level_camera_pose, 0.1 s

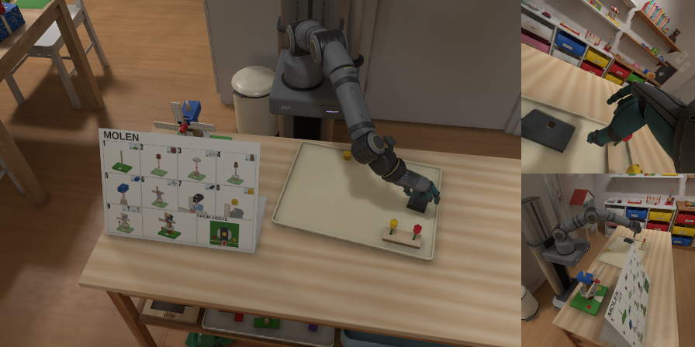R 374 954 747, 34 94 9, 78 -23 -59, 41, tips 13 3 105, 13 76 106, 6 37 62. Base. Camera 1055, -3 75 66, 100 5 0
R593738437534594509578477441041t500500500i500500500m500500500 B500500500

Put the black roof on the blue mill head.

R598745447523595523585491449041i500501500
